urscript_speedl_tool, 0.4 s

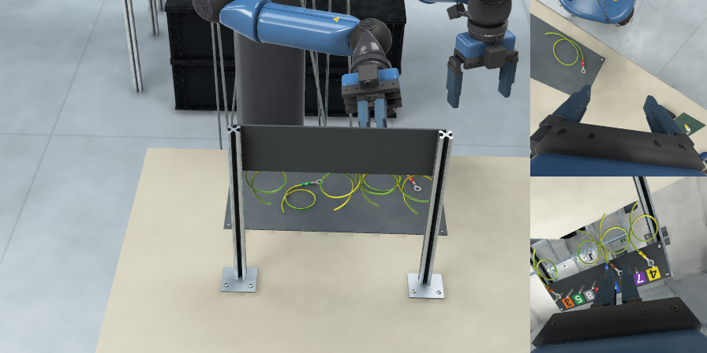R 160 879 1127, -6 18 -98, 97 -20 -10, 15. L 380 953 1339, 3 100 -6, 96 -1 29, 94. Camera 1935, -1 65 76, 100 2 0

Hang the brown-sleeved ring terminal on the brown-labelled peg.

speedl(in_tool([0.018, -0.004, -0.113, -0.01, -0.01, -0.01]), a=5) # right
rq_move(105) # right
speedl(in_tool([0.000, 0.000, 0.000, 0.00, 0.00, 0.00]), a=5) # left
rq_move(0) # left
